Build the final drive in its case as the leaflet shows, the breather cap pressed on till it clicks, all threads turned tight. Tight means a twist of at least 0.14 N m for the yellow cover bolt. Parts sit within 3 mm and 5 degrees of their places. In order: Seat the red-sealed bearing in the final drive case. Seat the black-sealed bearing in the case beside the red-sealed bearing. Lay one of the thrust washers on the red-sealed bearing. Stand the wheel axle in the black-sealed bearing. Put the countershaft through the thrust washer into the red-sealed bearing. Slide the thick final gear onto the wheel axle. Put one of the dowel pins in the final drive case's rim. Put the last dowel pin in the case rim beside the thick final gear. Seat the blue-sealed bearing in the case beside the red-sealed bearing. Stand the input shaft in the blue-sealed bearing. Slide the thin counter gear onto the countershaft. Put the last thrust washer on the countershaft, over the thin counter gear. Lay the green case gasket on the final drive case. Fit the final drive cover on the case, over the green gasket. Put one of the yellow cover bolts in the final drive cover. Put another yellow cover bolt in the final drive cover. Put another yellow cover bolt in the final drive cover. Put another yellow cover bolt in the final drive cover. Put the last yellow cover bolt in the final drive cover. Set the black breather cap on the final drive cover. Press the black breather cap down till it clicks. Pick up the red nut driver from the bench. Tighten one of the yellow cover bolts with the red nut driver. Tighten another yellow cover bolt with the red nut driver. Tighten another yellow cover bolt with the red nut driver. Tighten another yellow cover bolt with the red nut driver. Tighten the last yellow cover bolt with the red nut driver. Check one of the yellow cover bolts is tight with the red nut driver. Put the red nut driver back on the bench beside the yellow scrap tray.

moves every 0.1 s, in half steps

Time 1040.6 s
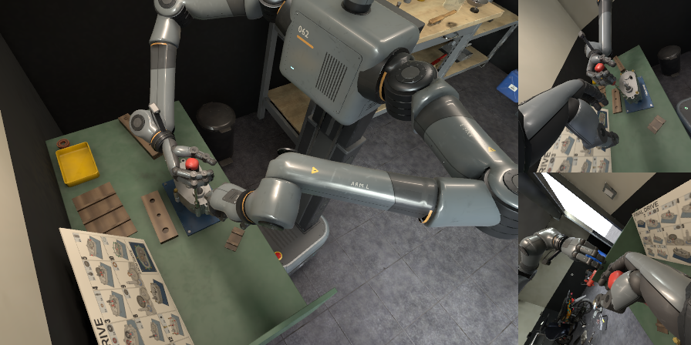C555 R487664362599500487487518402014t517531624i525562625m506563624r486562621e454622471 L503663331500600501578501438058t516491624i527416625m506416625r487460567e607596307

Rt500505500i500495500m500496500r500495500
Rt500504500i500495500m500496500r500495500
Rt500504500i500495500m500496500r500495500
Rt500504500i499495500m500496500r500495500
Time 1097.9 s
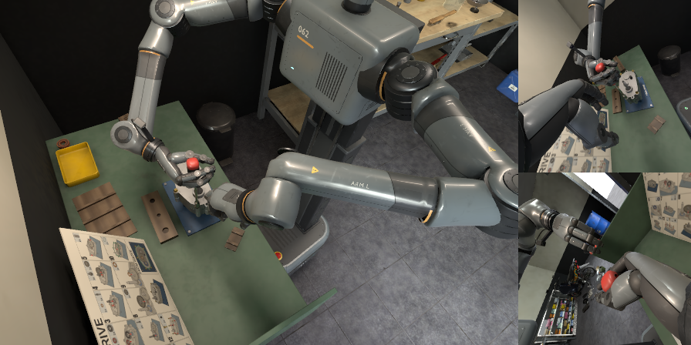C555 R486667365598501519517537409004t516534624i524553625m506555625r486562621e454621456 L503663331500600501578501438058t516491624i527416625m506416625r487460567e607596307

Rt501506499i500496498m500500499
R502500498500512500500t501511498i500495498m500500499r500499500
R502500494500526500500t502515496i499493497m500499498r500498499
R501502492500542500500t501512496
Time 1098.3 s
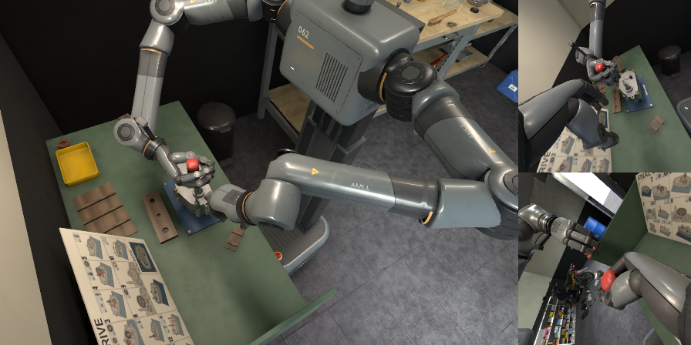C555 R487667364600501510509537407000t517538623i524550624m506554624r486562621e453621460 L503663330500600501579501438058t516491624i527416625m506416625r487460567e607596307

R499502490500556498500i499493497
R499500488500570498500
R497500484500578498500
R495500486502576498500
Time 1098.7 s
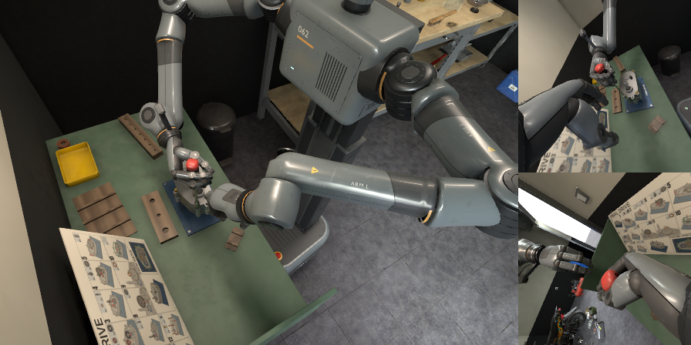C555 R486667359592500462464536414000t517539622i524550624m506552623r486561620e456626481 L503663331500600501578501438058t516491624i527416625m506416625r487460567e607596307

R495502488502566498500
R497502488500560498500r500499500
R493502489500564498500
R487502491500568498500e673666517
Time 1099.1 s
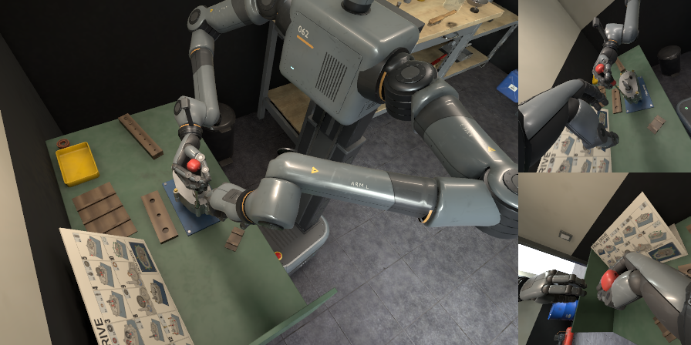C555 R484667355566501424429536439000t516539622i524550624m506552623r486562620e476652495 L503663331500600501579501438058t516491624i527416625m506416625r487460567e607596307

R483502493500570496500e694644482
R484500495498570496500e708618453
R484502497498566498500e697582435
R486502497500554498500e659544434
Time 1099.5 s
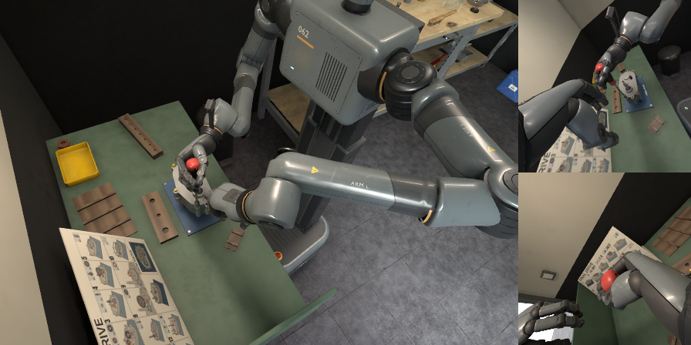C555 R479668353522501402409536480000t516539622i524550624m506552623r486562621e516676488 L503663331500600501578501438058t516491624i527416625m506416625r487460567e607596307

R492502497500538498500t501505498i500496498r500499500e614518444
R494502498498520500500t500501500i500499500r500499500
R498502500498502504500t500499500i500501500m500501500r500501500
R502500502497490508500t500499500i500502500m500502500r500502500
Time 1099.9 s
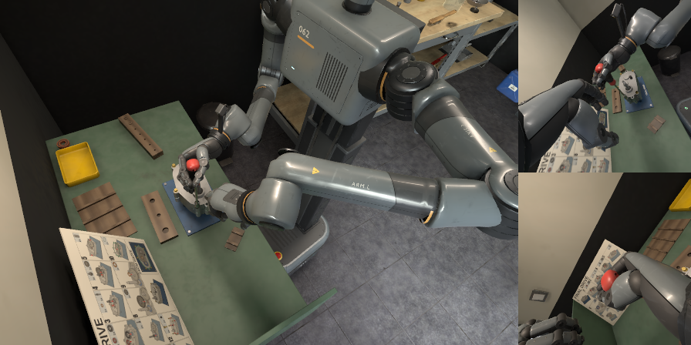C555 R477668353507501400406535494000t516538623i524550624m506552623r486562621e531679481 L503663331500600501578501438058t516491624i527416625m506416625r487460567e607596307

R504500500497480510500t500499500i500502500m500503500r500503500
R508500501497466510500t500498500i500503500m500503500r500503500
R512500503497450508500t500492500i501511500m500508501r499507500
R514500505498436506500t501487501i501516501m500513502r499511500
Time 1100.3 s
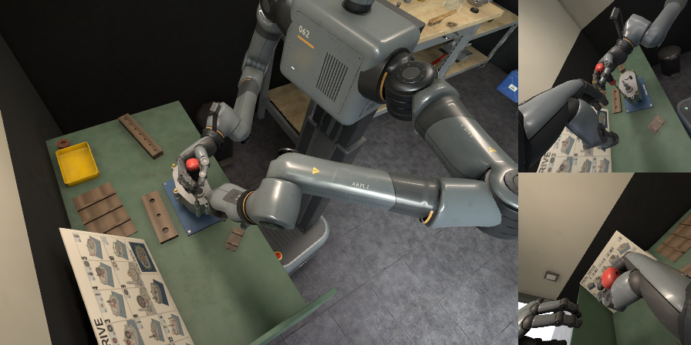C555 R480668353531500405409528470004t516535623i524554624m506557623r486566621e512675490 L503663331499600501579501438058t516491624i527416625m506416625r487460567e607596307

R513500509498426504500t501490501r499508500
R511500513500424502500m500508501r500503500
R507498515502424500500t500498500i500503500r500498500
R503498516504424500500r500496500
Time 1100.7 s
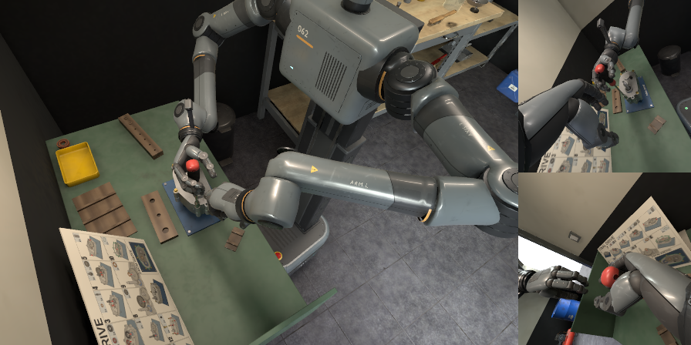C555 R485668356576499436438526426026t517525624i525568625m506568625r485573621e472648492 L503663331500600500579501438058t516491624i527416625m506416625r487460567e607596307

R501498518504422500500r500496500
R501500518506422500500t500505500i499494500m500495500r500496500e435420403
R500500520508422501500t500504500i499494500r500496500
R501500518512428501500t500504500i499494500m500495500r500496500
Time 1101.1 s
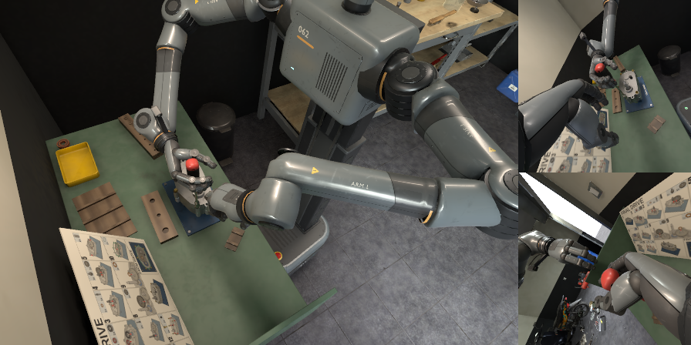C555 R486667362599500487487529405020t517528623i525564625m506566625r486568621e456629473 L503663331500600501579501438058t516491624i527416625m506416625r487460567e607596307

R501498514512440501500t500503500i499494500m500495500r500496500
R501500508510458503500t500503500i499494500m500495500r500496500
R502500504510480503500t500503500i499494500m500495500r500496500
R502500500508502503500t500504501i499493500m500495500r500496500
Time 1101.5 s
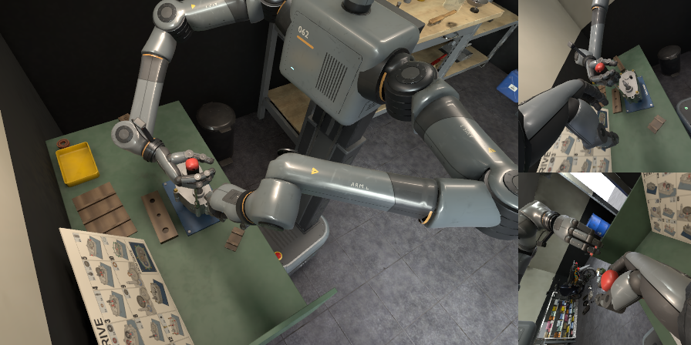C555 R486667365598500518516536408011t517531623i524558625m506560625r486563621e455626458 L503663330500600501578501438058t516491624i527416625m506416625r487460567e607596307

R502500498504522500500t500504500i499494499m500495500r500496500
R502500494500538500500t500505500m500495500r500496500
R501500490498552500500t500506500m500494500r500501500e504498579
R497500486500566500500t500504499i500498500m500500499r500500501e511500593
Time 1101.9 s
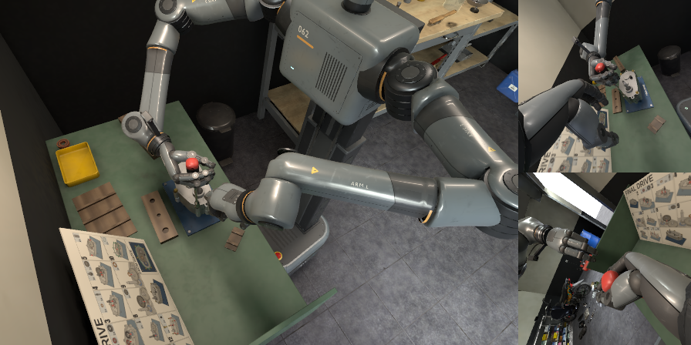C555 R486667362600500492492537407000t517536624i524552624m506554625r486560621e455625470 L503663331500600501578501438058t516491624i527416625m506416625r487460567e607596307

R497498482500576500500t501507498i500496499m500500499r500499500e525520600
R497500484500576498500t501511495i499493497m500500498e539546593
R497500488500568498500r500497499
R499502490502562500500t501511496i499493498m500497499
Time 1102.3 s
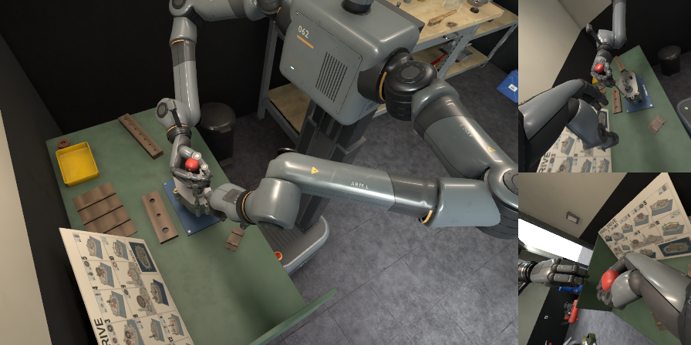C555 R485667357582500442446537424000t517540622i524550624m506553623r486560621e462635489 L503663331500600501578501438058t516491624i527416625m506416625r487460567e607596307

R495502490500562500500
R489500489500568498500e671668521
R485500491500572496500e697654489
R484500495498572498500e710624456
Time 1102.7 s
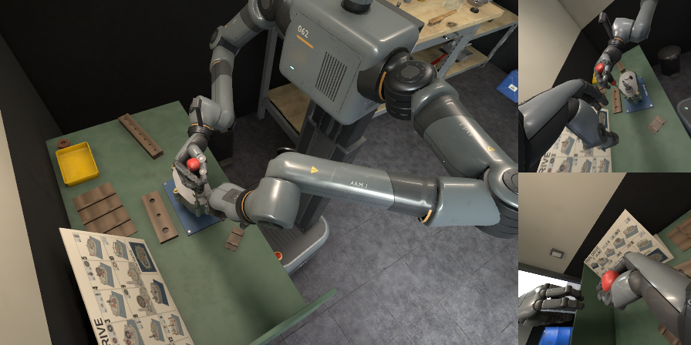C555 R481668354546501411417537458000t516539622i524549624m506551623r486559621e494666494 L503663331500600501578501438058t516491624i527416625m506416625r487460567e607596307

R484500495498566498500e704588433
R486500495498554498500e676550427
R490500497498540498500t502507498i500496498e631522438
R494500500498522502500t500502500i500499500r500499500
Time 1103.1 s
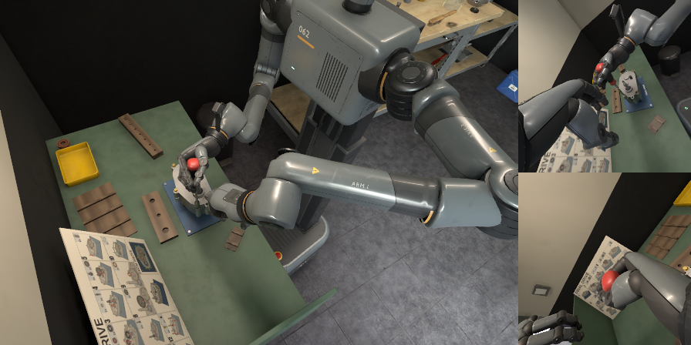C555 R477668353508501400407537492000t516539622i524549624m506551623r486559621e530679482 L503663330500600501578501438058t516491624i527416625m506416625r487460567e607596307

R500500500500504506500t500499500i500501500m500501500r500501500
R502500500499492508500t500499500i500502500m500502500r500502500
R504500500497482508500t500498499i500502499m500503500r500503500
R508500501497466508500t500498500i500503500m500503500r500503500
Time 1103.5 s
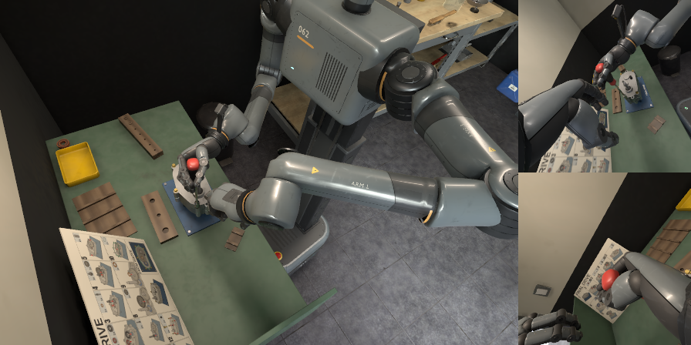C555 R478668353513501401406532488000t516537623i524551624m506553623r486561621e528678483 L503663331500600501578501438058t516491624i527416625m506416625r487460567e607596307

R512500503497452508500t500493500i501510500m500508501r499507500
R514500505497438508500t501487501i502517501m500514502r499511500
R513500509498428506500m500513502r499509500
R509500513500424502500t501494501m500509501r500504500
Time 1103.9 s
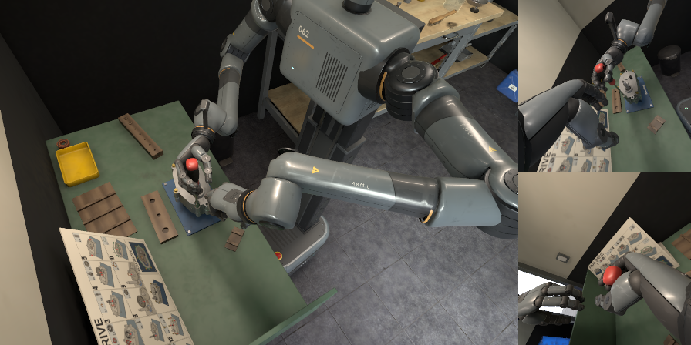C555 R483668354554500416419526448022t517526623i525565625m506565625r485571621e492665495 L503663331500600501579501438058t516491624i527416625m506416625r487460567e607596307

R507500513502426500500t500498500r500499500
R503500514502426500500
R503500516504426500500r500498500e397376424
R501498518506426500500t500505500i500495500m500496500r500497500e433414411
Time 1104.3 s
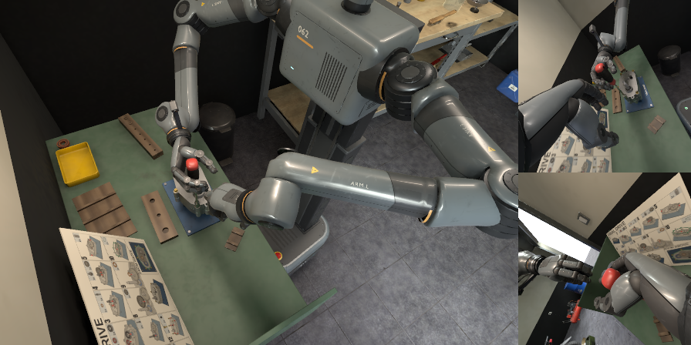C555 R486667358590499456458526413028t517525623i525569625m506569625r485570621e461635485 L503663331500600501579501438058t516491624i527416625m506416625r487460567e607596307

R500500520508424501500i499494500m500495500r500495500e454440396
R500500520510426501500i499494500m500495500
R501500516512436501500t500503501i499494500m500494500r500495500
R501500510512452501500t500503501i499494500m500495500r500495500
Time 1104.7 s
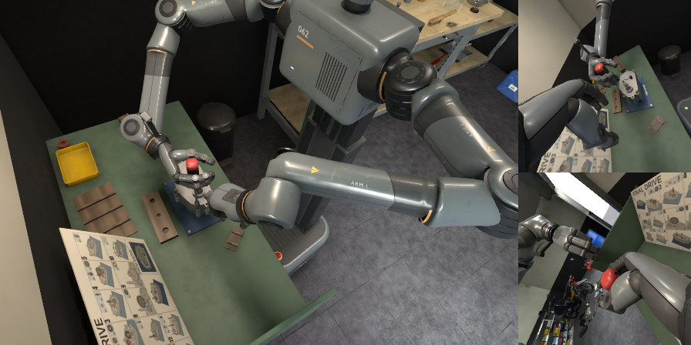C555 R486667364600500506506532405017t517530624i525562625m506563625r486565621e455626464 L503663331500600500578501438058t516491624i527416625m506416625r487460567e607596307

R502500504510472503500t500504500i499494500m500494500r500495500
R502500502508490503500t500506500i499493500m500494500r500495500
Rt500507500i499493500m500494500r500495500
Rt500501499m500494499r500501500
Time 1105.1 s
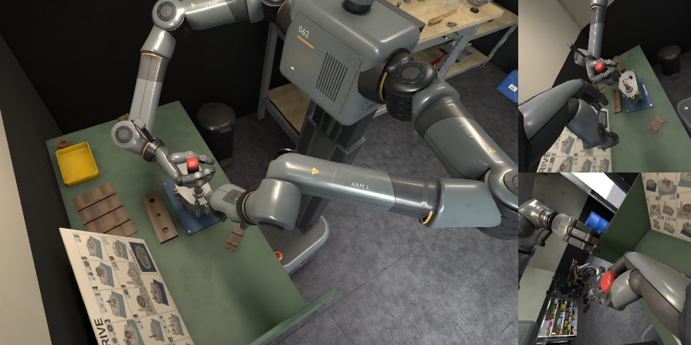C555 R486667365598500518517537409005t516534624i524554626m506556625r486560621e454624458 L503663330500600501578501438058t516491624i527416625m506416625r487460567e607596307

Rt501504498i500497498m500499499r500499500
Rt501510497i500494497m500500499
R502500498502504500500t502514496i500494497m500499499r500498499
R502500496502518500500t501512496i500495498r500498499
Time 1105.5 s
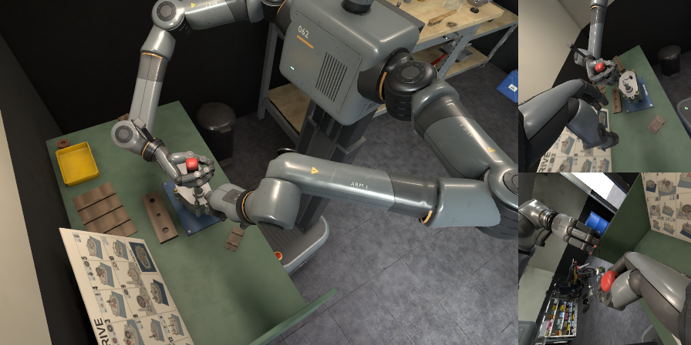C555 R486667365599500517516537409000t517538623i524550624m506554624r486560621e454624458 L503663330500600501578501438058t516491624i527416625m506416625r487460567e607596307

R502500494500534500500
R501500492500550500500t501510497r500499500
R499500490500562498500e509504591
R497500486500574498500e519514596
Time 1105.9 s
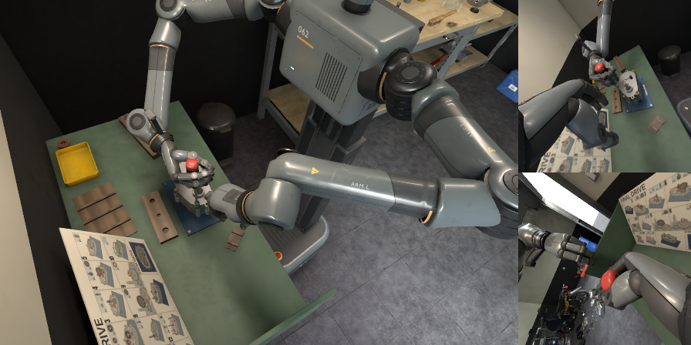C555 R486667361599500483484536408000t517540622i524550624m506552623r486560621e455625473 L503663331500600501578501438058t516491624i527416625m506416625r487460567e607596307

R497500484502578498500i500494498m500499500
R497500488502572498500
R497500490502562498500
R497502490500558498500
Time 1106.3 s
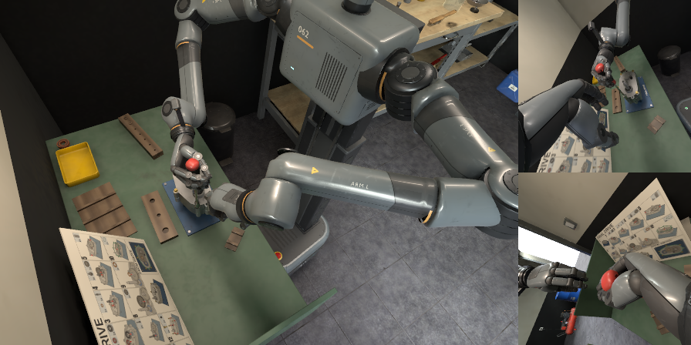C555 R484668357577501437441537428000t516540622i524550624m506551623r486561621e466639491 L503663331500600501578501438058t516491624i527416625m506416625r487460567e607596307

R495502490500564498500t502510497
R486500493500570496500e682656504
R484500495500570496500e697632473
R486500495500568496500e699602445
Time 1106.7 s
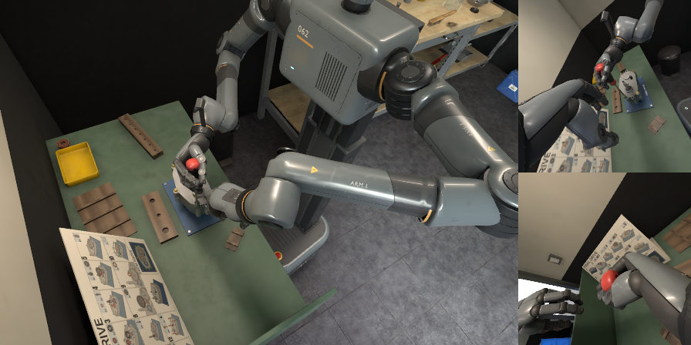C555 R481668354540501408415537463000t516540622i524550624m506551623r486561621e500669493 L503663331500600501578501438058t516491624i527416625m506416625r487460567e607596307

R486500495498560498500e675566435
R488500497498550498500t502509497e645534437
R494500498498530498500t501504499i500497499r500499500e596514455
R498500500498512502500t500499500i500501500r500501500
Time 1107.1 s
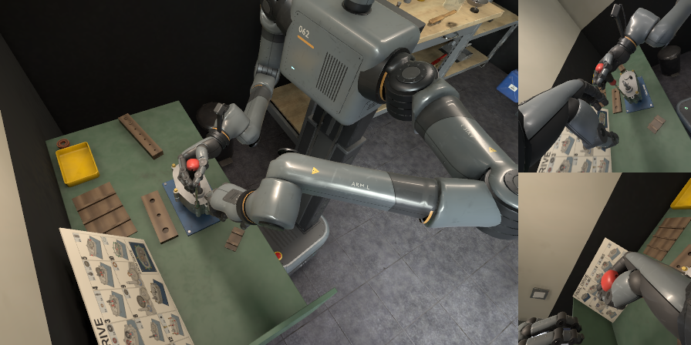C555 R477668353507501400407536494000t516539623i524550624m506551623r486561621e529678482 L503663330500600501578501438058t516491624i527416625m506416625r487460567e607596307

R500500502498498506500t500499500m500501500
R502500502499488508500t500499500i500502500m500503500r500502500
R506500500499474508500t500498500i500502500m500504500r500503500
R510502501497460508500t500496500i500504500m500505500r500504500
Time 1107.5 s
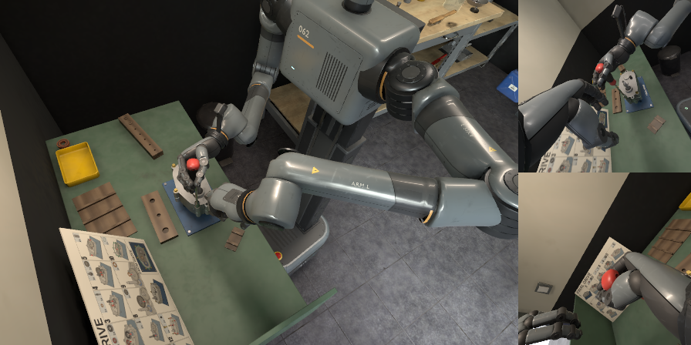C555 R478668353516501401406531485000t516537623i524552624m506554623r486563621e523678485 L503663331500600501578501438058t516491624i527416625m506416625r487460567e607596307

R512500503497444508500t500490500i501513500m500511501r499509500
R514500507498430506500t501488500i501516500m500513501r499510500
R513500511498420504500t501491501m500511501r499506500
R511500515500416502500r500501500e306346491
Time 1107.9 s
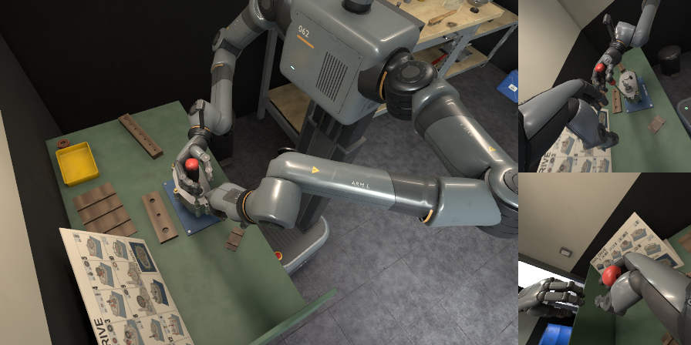C555 R484668355561500421424525441024t517526623i525567624m506566624r485573621e485660495 L503663331500600500579501438058t516491624i527416625m506416625r487460567e607596307

R505500518502416500500r500497500e343350452
R502500520506414498500m500501500r500496500e385376423
R502498520508416499500t500507500i500497501m500495500r500495500
R502500520510418501500t500506500m500495500r500495500
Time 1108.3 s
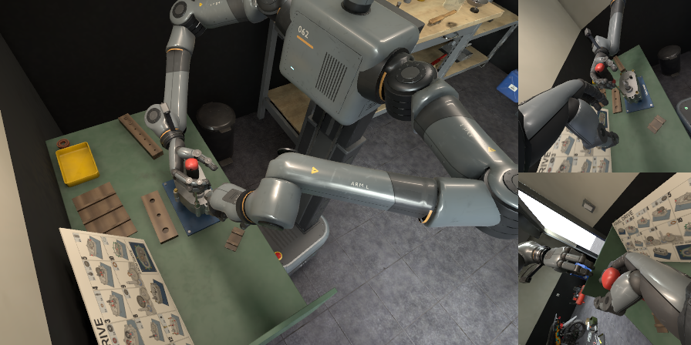C555 R486668360596499471472528408026t517526624i525568624m506568624r485569621e460635480 L503663331500600501579501438058t516491624i527416625m506416625r487460567e607596307

R501500518510426501500i500496500m500495500r500495500
R499500516510440503500t500505500i499494500m500495500r500495500
R499500510510458503500t500505500i499494500m500495500r500495500
R502498504510478503500i499495500m500495500r500495500
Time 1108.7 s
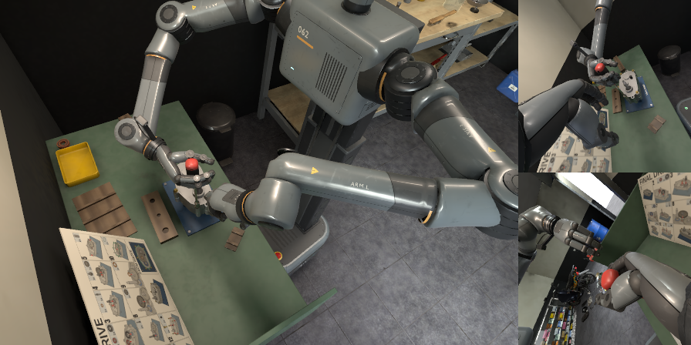C555 R486668365599500515514534407012t517533624i525562625m506561625r486563621e456629461 L503663330500600501579501438058t516491624i527416625m506416625r487460567e607596307

R504500500508498503500t500505500i499494500m500495500r500495500
R502500498504518500500t500505500i499494500m500495500r500494500
R500500494500538500500t500505500i499494500m500495500r501494500
R501500490500552500500t500500499i499494500m500495500r500500499e499484572
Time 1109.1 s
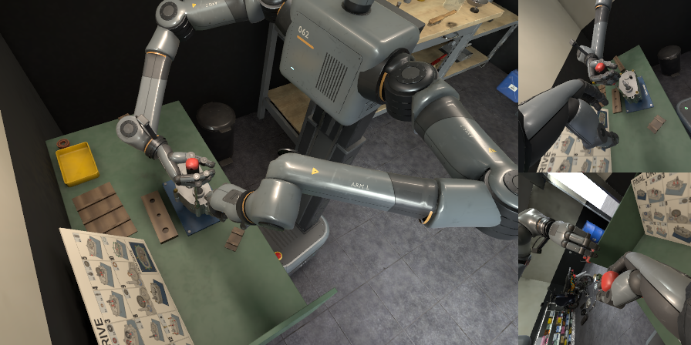C555 R486668364600500503503537407002t517537624i524555625m506555625r487557622e455628466 L503663330500600501579501438058t516491624i527416625m506416625r487460567e607596307

R499498486500564500500t500504498i500497498m500500499r500498499e502474582
R497500484500576500500t501509497i500496498m500500499r500498499e517502592
R497502484500578498500t501514495i500495496m500499498r500499500e539544595
R497502488502570498500t501512496r500499500e562584585
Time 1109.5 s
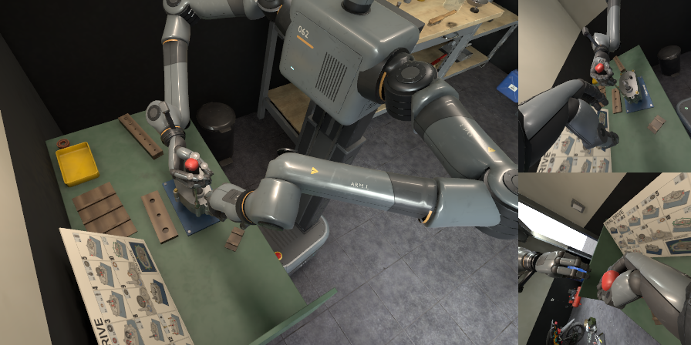C555 R485667358588500453456536418000t517541622i524552624m506554624r487557621e459629484 L503663331500600501578501438058t516491624i527416625m506416625r487460567e607596307

R497502490502564500500i500495498
R495502490500564498500
R491502489500570498500r500498499
R484502493500574498500e693654490
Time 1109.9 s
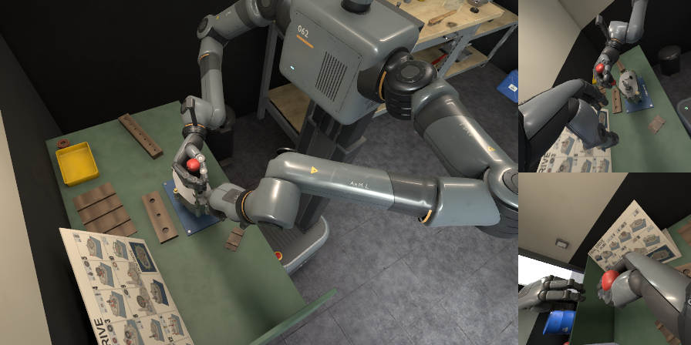C555 R483668354557501418423536447000t516542622i524552624m506553623r486558621e485659495 L503663331500600501578501438058t516491624i527416625m506416625r487460567e607596307

R482502495500572496500e700620459
R484502495498566496500e699586435
R486502497498554496500r500499500e676550431
R490502497498540498500t502508497i500496498m500501500e631522440
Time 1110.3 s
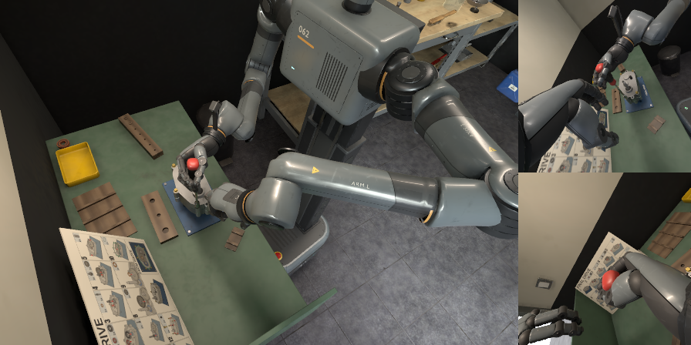C555 R478668353514501401408537487000t516542622i524552624m506553623r486558621e523678485 L503663331500600501578501438058t516491624i527416625m506416625r487460567e607596307

R496502498498520500500t501501499i500502500m500505501r500503500e573508463
R500502500500504504500t501489501i501512501m500510501r500505500
R502500502499492508500t500483502i501514501m500515502r499510500
R504500500497482510500t500483502i501514501m500512501r499509500
